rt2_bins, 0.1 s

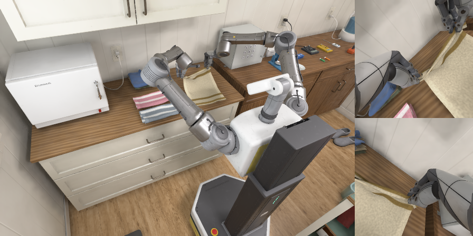R 740 -122 590, 14 0 -99, 99 0 14, 0, tips 17 39 136, 26 54 136, 7 55 136, -11 51 131. L 720 83 571, 14 -4 -99, -96 25 -14, 0, tips 17 -44 135, 27 -57 136, 7 -57 137, -11 -52 132. Base. Camera -358 633 1375, 63 -31 -71, -42 -91 3

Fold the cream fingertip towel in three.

0 128 127 124 128 128 128 255 128 128 128 128 128 128 128 128 128 128 128 128 131 127 126 128 128 128 255 128 128 128 128 128 128 128 128 128 128 128 128 128 128 128
